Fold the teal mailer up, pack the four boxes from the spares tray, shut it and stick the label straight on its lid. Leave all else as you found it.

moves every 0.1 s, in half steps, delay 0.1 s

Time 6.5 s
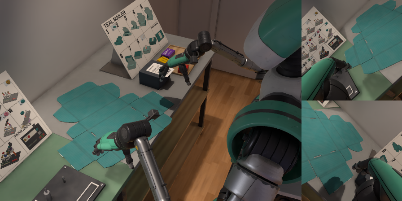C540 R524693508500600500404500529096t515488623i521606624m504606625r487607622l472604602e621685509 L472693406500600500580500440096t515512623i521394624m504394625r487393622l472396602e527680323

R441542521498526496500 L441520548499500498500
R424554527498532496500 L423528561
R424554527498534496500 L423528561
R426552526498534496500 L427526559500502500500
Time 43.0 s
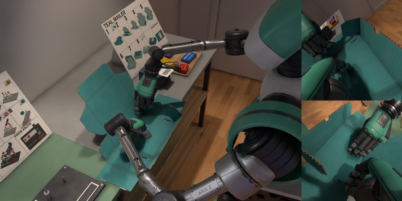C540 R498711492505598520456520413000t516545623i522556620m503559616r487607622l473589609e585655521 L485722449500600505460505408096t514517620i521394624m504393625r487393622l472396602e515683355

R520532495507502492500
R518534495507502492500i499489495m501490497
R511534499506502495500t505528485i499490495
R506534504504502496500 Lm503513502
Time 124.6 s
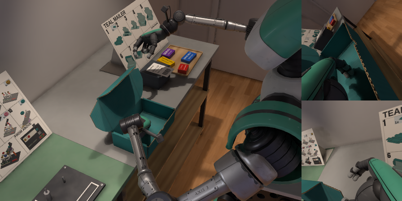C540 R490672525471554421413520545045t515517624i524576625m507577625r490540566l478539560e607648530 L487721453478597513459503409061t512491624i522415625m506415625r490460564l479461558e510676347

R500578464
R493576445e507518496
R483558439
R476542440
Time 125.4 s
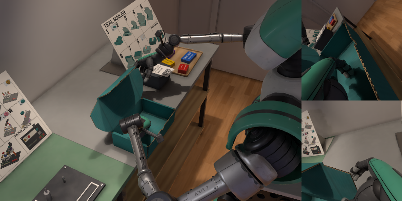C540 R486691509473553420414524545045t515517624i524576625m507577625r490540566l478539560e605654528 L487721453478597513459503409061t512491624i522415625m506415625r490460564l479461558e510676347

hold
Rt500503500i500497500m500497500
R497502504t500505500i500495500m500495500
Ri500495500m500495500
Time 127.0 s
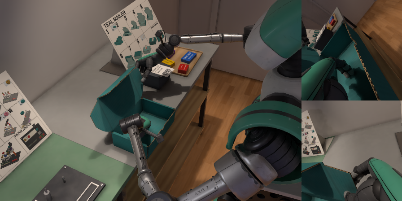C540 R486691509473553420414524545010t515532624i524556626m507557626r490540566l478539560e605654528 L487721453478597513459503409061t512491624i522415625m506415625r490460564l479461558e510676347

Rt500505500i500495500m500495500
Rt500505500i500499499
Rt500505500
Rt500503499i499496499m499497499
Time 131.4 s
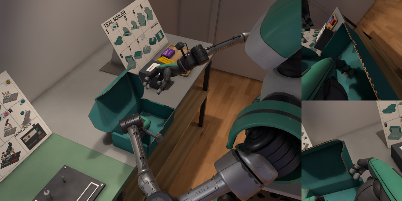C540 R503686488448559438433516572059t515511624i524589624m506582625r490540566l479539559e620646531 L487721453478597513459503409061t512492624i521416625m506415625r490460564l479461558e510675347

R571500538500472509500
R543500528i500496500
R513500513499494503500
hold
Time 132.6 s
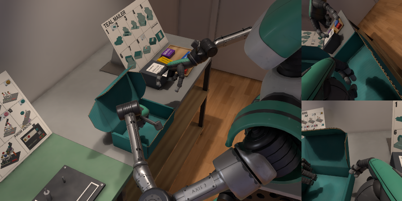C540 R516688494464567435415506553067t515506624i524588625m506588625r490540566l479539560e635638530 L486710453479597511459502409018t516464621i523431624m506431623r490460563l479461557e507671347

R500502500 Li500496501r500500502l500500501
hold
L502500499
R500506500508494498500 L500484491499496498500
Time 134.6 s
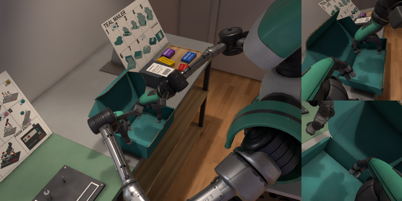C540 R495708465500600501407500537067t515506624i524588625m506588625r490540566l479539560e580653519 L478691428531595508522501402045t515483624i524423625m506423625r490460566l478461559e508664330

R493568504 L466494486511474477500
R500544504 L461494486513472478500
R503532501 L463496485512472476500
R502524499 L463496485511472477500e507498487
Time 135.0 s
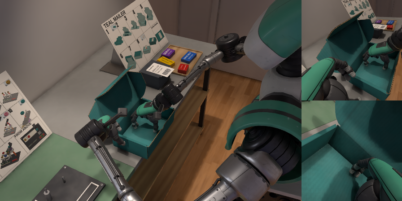C540 R493721466500600500407500537067t515506624i524588625m506588625r490540566l479539560e578658515 L471689425543587523541504409045t515483624i524423625m506423625r490460566l478461559e510665327

R502528499 L463496485511474477500e505498488
R503530501i500501500 L461498486513472478500
Rt502501501 L460500487512472476500
Rm501502501 L459498489511472477500
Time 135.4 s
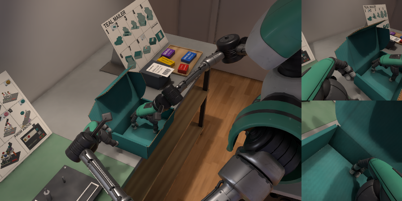C540 R492721466499600500407499537068t513504624i524587625m506587625r490540566l479539560e578659515 L465688422551576540559503419045t515483624i524423625m506423625r490460566l478461559e512665325

Ri500502500 L459496494511472477500
Rt503502501 L457496508506472477500
Ri500503501m501503502 L452492524501472475500
Rt504502501 L451490536496472475500
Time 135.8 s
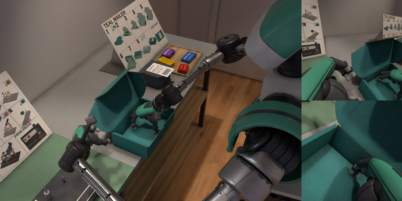C540 R492721466499600500407499537067t513504624i524587625m506587625r490540566l479539560e578659515 L457686423553565554574496432045t515483624i524423625m506423625r490460566l478461559e512666325

Ri500503500 L450490539496470475500
Rm502504501 L450490539496470475500
Rt503502500m501501500 L450490539495472476500
Rt502508500i500496500m500498500r500500498l500501498 L464492527496480484500
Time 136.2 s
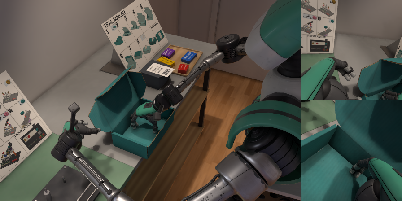C540 R492721466499600500407499537069t514504625i524590625m506587625r490540566l479539560e578659515 L447683430552556564584480449045t515483624i524423625m506423625r490460566l478461559e507665333

Rt502515500i500493500m500495500r500500497l501500497 L482496513498490492500
Rt502516500i500492500m500495500 L495500503
Rt502513500i500494500m500496500r500500497l501501497
Rt502509500i500497500m500499500r500500497l501500497 L498504501
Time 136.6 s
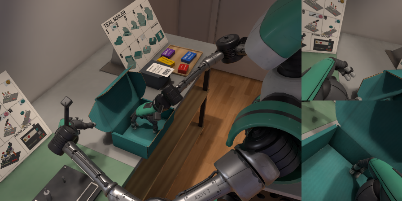C540 R492721466499600500407499537066t513504624i524587625m506585625r490540563l479539557e577659515 L444682433551554567586475455045t515483624i524423625m506423625r490460566l478461559e505664337

Rt502507500i500498500m500502500 L507516519499500498500
Rt502505501m500502501r500501497l500500498 L520536539497500495500
R505530502t502504501i500499501m500503501r499501499l499501499 L530544550497500495500
Rr499501500l499501501 L531540547
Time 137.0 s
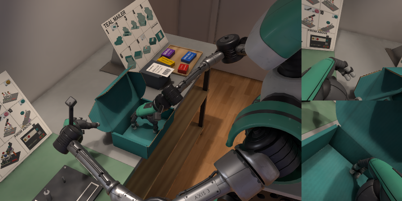C540 R492721466499600500407499537066t513505624i523588625m506584624r490541560l479539554e578659515 L447687438552554566585472455045t515483624i524423625m506423625r490460566l478461559e505665339

Rt502503500r500500502l500500502 L521526532e502506504
Rr500500503l501500502
Ri501500500l501499502
Rt502502501r500500502
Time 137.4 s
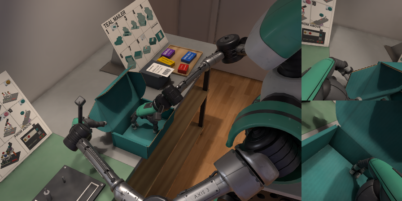C540 R492721466499600500407499537066t513504624i523587626m506585625r490541562l479540556e578659515 L451690443552554566585472455045t515483624i524423625m506423625r490460566l478461559e506667340

Rm500503501l500500502
Rr500500501
Rr500500501l500500501
Rt502502500
hold
Rr500500501
hold
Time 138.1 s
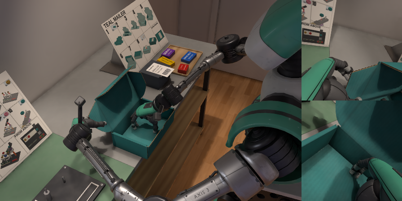C540 R492721466499600500407499537066t513504624i523587625m506585625r490541564l478539558e578659515 L451690443552554566585472455045t515483624i524423625m506423625r490460566l478461559e506667340

hold
Lt500496500i500504500m500504500
Lt500495500i500505500m500505500
L496502500i500505500
Lt500496500i500505500m500505500
Lt500497500i500505500m500505500
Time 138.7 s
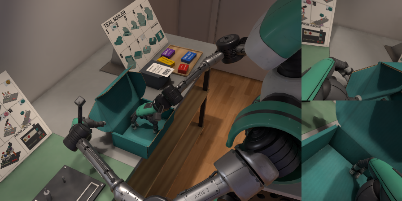C540 R492721466499600500407499537066t513504624i523587625m506585625r490541565l479539558e578659515 L451690443552554566585472455036t515479624i524428625m506428625r490460566l478461559e506667340

Lt500497500i500505500
Lt500497500i500505500m500505500
Lt500496500i500505500m500505500
Lt500496500i500505500
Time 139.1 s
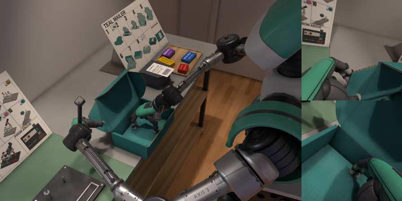C540 R492721466499600500407499537066t513504624i523587625m506585625r490541565l479539558e578659515 L450690443552554566585472455027t515476624i524433626m506433625r490460566l478461559e506667340

Lt500496500i500506500m500505500
Lt500496500i500506500m500505500
Lt500496500i500506500m500505500
Lt500496500i500506500m500505500
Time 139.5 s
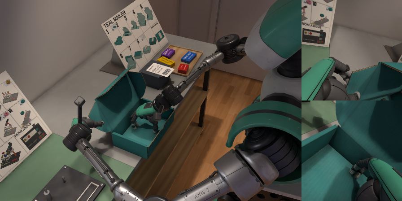C540 R492721466499600500407499537066t513504624i523587625m506585625r490541565l479539558e578659515 L450690443552554566585472455017t515471624i524440626m506439625r490460566l478461559e506667340

Lt500496500i500506500m500505500
Lt500496500i500506499m500505500
Lt500496500i500505499m500505500
Lt500496500i500502500m500505500
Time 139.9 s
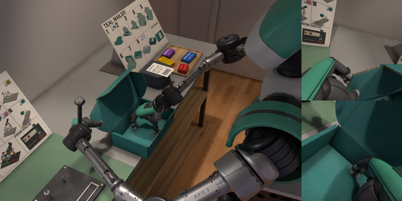C540 R492721466499600500407499537066t513504624i523587625m506585625r490541565l479539558e578659515 L450690443552554566585472455006t515466624i524447626m506445625r490460566l478461559e506667340

Lt500495500
Lt500496499i499503499m500501499
Lt501489496i498507497m500504497r500500498l501500498
L499502503497496499500t502482493i497510495m499508495r500500497
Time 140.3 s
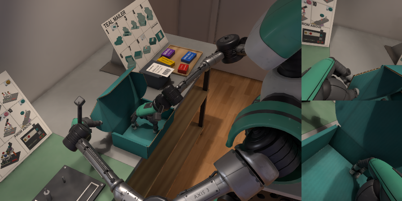C540 R492721466499600500407499537066t513504624i523587625m506585625r490541565l479539558e578659515 L450690443552553566585472455000t515464625i524448626m506448625r490460566l478461559e506667340

L504500500494484501500t502482492i497510495l501500497
L511498499491472505500t502482493i497511496m499509496r500500497
L515496499491466505500r500500497l500500498
L516496501490466503500l500500498
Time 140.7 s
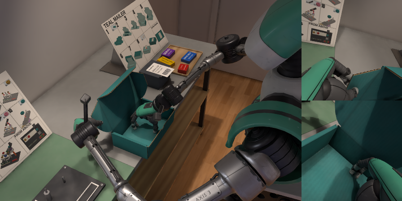C540 R492721466499600500407499537066t513504624i523587625m506584625r490541565l479539558e578659515 L452690442542558570591472469000t515462624i524449625m506449625r491460562l479461556e507666336

L517496503492468502500m499509495r500500497l500499498
L518496504492468502500
L521496505490468503500r499500497l500499498
L520494508490468503500
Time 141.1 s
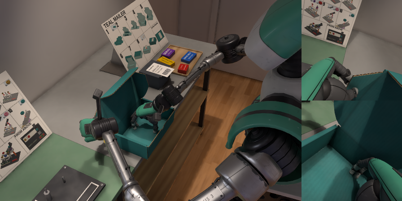C540 R492721466499600500407499537066t513504624i523587625m506584625r490541565l479539558e578659515 L454689441523563574596473493000t514462624i523450625m507449625r491460559l479460554e508665330

L521494514490468503500
L521494519491468505500t504482494m498510495r500499499l500499498
L522494522491468505500
L522494522490468503500
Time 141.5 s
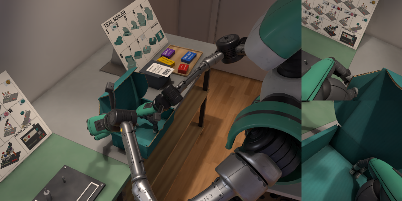C540 R492721466499600500407499537066t513504624i523587625m506585625r490541565l479539558e578659515 L457688442503568573596477518000t514462624i524449626m506449625r490460557l478459552e508666332

L522496522490468503500t504482493i497511495r500499499
L519498520490474503500m501507496e489508546
L512498514494484501500
Lt502481493i497513495m501506497r500498499
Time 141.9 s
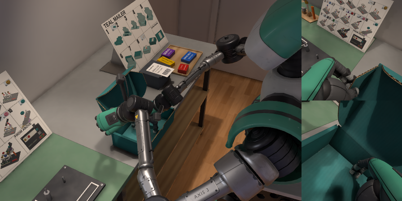C540 R492721466499600500407499537066t513504624i523587625m506585625r490541565l479539558e578659515 L460687444486573567590481539000t516462624i524448626m505451624r490459557l478458551e507669340

hold
hold
L514498502506510504500t501488496i497509497m499504498
L529494496512518510500t500497499i499502499m500501499r500501500
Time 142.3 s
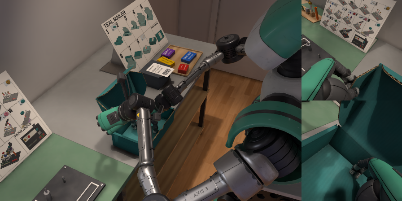C540 R492721466499600500407499537066t513504624i523587625m506585625r490541565l479539558e578659515 L461687444485573567589481541000t516463624i525448626m507450624r490457556l478458551e507669342

L536492500511520508500t500501500i499499500m500499500
L532492511506518504500i500499500
L536494527506520499500t499501499i499500499m500499499
L538496539506524499500t499500499i500498500m500498499
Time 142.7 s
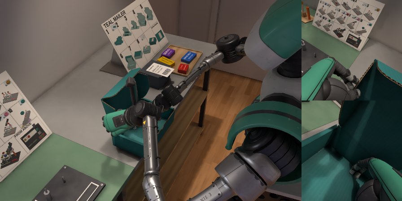C540 R492721466499600500407499537066t513504624i523587625m506585625r490541565l479539558e578659515 L467686444490568572594483529008t517468625i525442628m507448625r490458556l478458551e509670335

L529500548504526494500t498502499i499496498m500491500r500501502l500501501
L511506553501524488500t498506499i500491496m500485501r500501504l501503503
L483514551497522481500t499514500i501481495m500482501l501502505e481492539
L468518548496520479500t499517500i499476495m499481501r500501506e479488542
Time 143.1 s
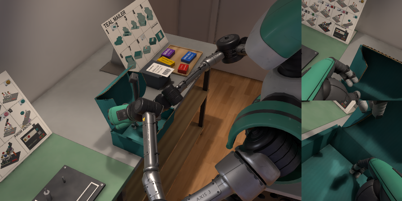C540 R492721466499600500407499537067t513505624i524588625m505586625r490541565l479539558e578659515 L472686453505567574596478514020t515473625i524437625m507437625r490459559l479461553e509670338

L470514533496512484500t500516500i499471495m499483500l500500502
L484510513t500509500i498477497r500501504l500499503
L505498484504506504500t500503500l500500504
L526490458512512514500i499494500r500500502l500500503
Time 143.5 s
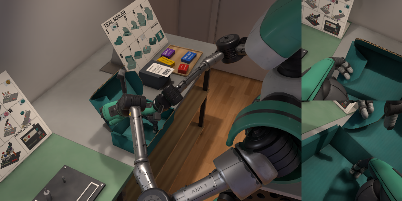C540 R492721466499600500407499537067t513505624i524588625m505586625r490541565l479539558e578659515 L469688458517567572595469507060t515489625i523409620m506418625r491460564l479461557e505669345

L534486438514518515500i500497501
L529486429515522512500i500502503
L520490425513526507500i500504504
L515494419510528506500i501510504
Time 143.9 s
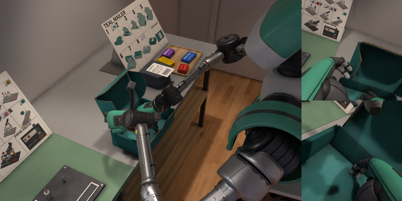C540 R492721466499600500407499537067t513505624i524588625m505585625r490541565l479539558e578659515 L476685445520562576597480491062t515488625i522406622m506418625r491460565l478461559e511666328

L509496415509528504500i501510503
L508496418509526504500i501508501
L501496448507518501500
L497500481
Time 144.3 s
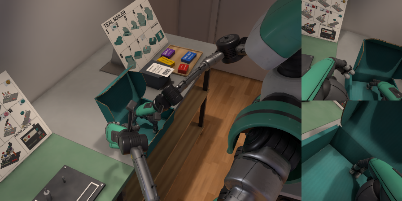C540 R492721466499600500407499537067t513505624i524588625m505585625r490541565l479539558e578659515 L479683428531558575595485472056t515488625i523416625m506418625r491460565l478461559e519652309

hold
hold
R507518501l500500501 L492502488488506508500
R504506500t502500501i500501500m501503501 L487504475480514517500
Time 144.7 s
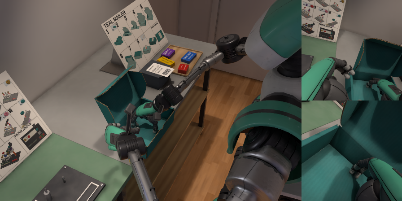C540 R492721466499600500407499537067t513505624i524588625m505586625r490541565l479539558e578659515 L479683428533558574594484470056t515488625i523417625m506418625r491460565l478461559e520649307

R494504501t501498501m501503501r500500501 L485504470475518522500
R483504502t501497500i500501500m501504500 L485504470473518522500
R475504504 L485504470473516522500
R473504505t501499500i500501500m500505500 L486506469474516520500
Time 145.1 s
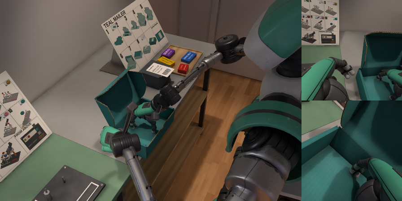C540 R490721466500600501407499537070t514503624i524589625m506587625r490541566l478539559e577659515 L476685421531575558592492461056t515488625i523417625m506418625r491460565l478461559e520646306

R470504511i500501500m500504501e484492490 L486506469474518520500
R466504517 L487506471473518522500
R464504523m500503501 L487504471473518522500
R465504520 L489506470472518521500
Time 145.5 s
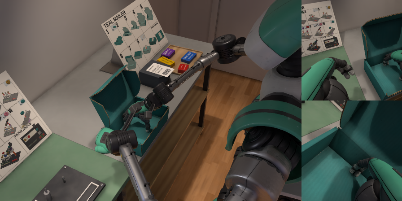C540 R484721468500600501407499537072t515503625i524590626m506590625r490541566l478539559e574658513 L473686413524589539587498451056t515488625i523417625m506418625r491460565l478461559e520644306

R466504522t500501500 L489506470474516520500
R463504521 L489508470475516522500
R463504521 L489508470473518522500
R470500520 L487506471473518522500
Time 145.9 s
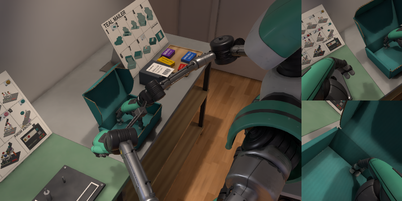C540 R476721472500600501407499537072t515503625i524590626m506590625r490541566l478539559e571657510 L470688406514597520581500441056t515488625i523417625m506418625r491460565l478461559e520643305

R496476506m500503500 L487506471475518522500
R523446493500502500500e511476521 L488506472476516519500
R540426491500506504500m500499500e521468532 L495504482484510513500
R546422497503508505500m500498500
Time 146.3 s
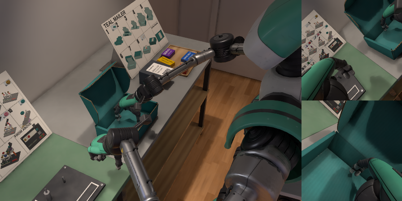C540 R477714473499600501407499537073t515503625i524590626m506593625r490541566l478539559e570655511 L467689400501600501573500432056t515488625i523417625m506418625r491460565l478461559e520642305

R547424499503508505500
R542430499502506504500
R527456500501504502500
R512482501
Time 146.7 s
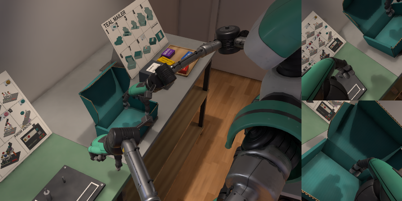C540 R485699472495600502409494542072t515503625i524590626m506591626r490541566l478539559e575650517 L467689399500600500573500431056t515488625i523417625m506418625r491460565l478461559e520642305

hold
hold
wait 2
R502498499 L502498499
R504496498 L504498498
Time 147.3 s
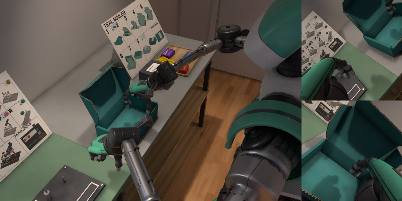C540 R486698473495600502410495542072t515503625i524590626m506591626r490541566l478539559e576649518 L467689399500600500573500431056t515488625i523417625m506418625r491460565l478461559e520642305

R504496498 L504498498
hold
hold
hold
R532490515498502496500 L491500473500498500500
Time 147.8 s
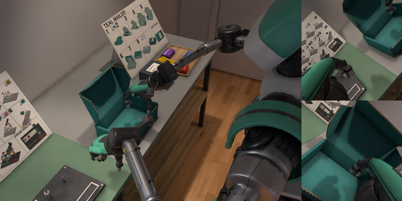C540 R487698472495600502410495542072t515503625i524590626m506591626r490541566l478539559e576649518 L468689399500600500573500431056t515488625i523417625m506418625r491460565l478461559e520642304

R566480529496504493500 L480500447500496500500
R584474538496504493500e569478544 L475498432500494500500
R585474540497502495500e574476541 L477496437
R582474542e582476537 L486498460500498500500
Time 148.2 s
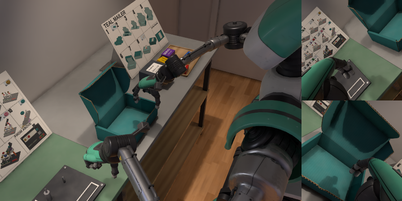C540 R497695477498600501410498544072t515504625i524590626m506591626r490541566l478539559e585647524 L465689391500600500574500433056t515488625i523417625m506418625r491460565l478461559e525636300

R580474543 L495500485
R581474544
R577476542
R549484527
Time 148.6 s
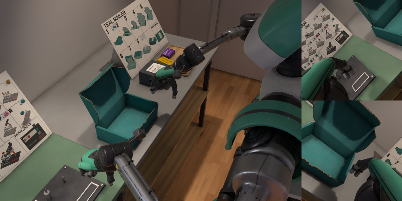C540 R514690486499600500410499545072t515504625i524590625m506591626r490541566l478539559e603642530 L463689385500600500575500434056t515488625i523417625m506418625r491460565l478461559e527632298

hold
hold
hold
R500498500
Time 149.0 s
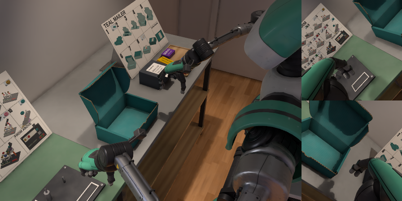C540 R520688489500600500410500544072t515504625i524590625m506591626r490541566l478539559e610641532 L463689385500600500575500434056t515488625i523417625m506418625r491460565l478461559e527632298

hold
R503498501
R503498501
hold
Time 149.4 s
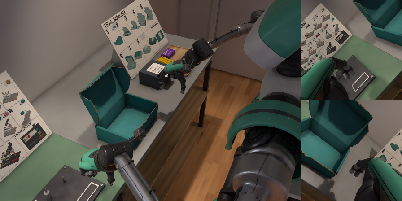C540 R520687489500600500410500544072t515504625i524590626m506591626r490541566l478539559e610641532 L463689385500600500575500434056t515488625i523417625m506418625r491460565l478461559e527632299

hold
hold
B503498500
B510492500
B519484500
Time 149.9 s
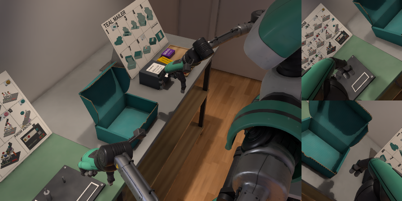C540 R520687490500600501410500544072t515504625i524590626m506591626r490541566l478539559e610641532 L463689386500600500575500434056t515488625i523417625m506418625r491460565l478461559e527632299

B527477500
B531473499
B530474499
B525479500
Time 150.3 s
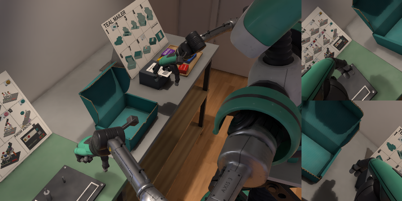C540 R514688504500600500411500545072t515504625i524590626m506591626r490541566l478539559e605641544 L457689400500600500575500434056t515488625i523417625m506418625r491460565l478461559e522632311

B517486500
hold
hold
hold
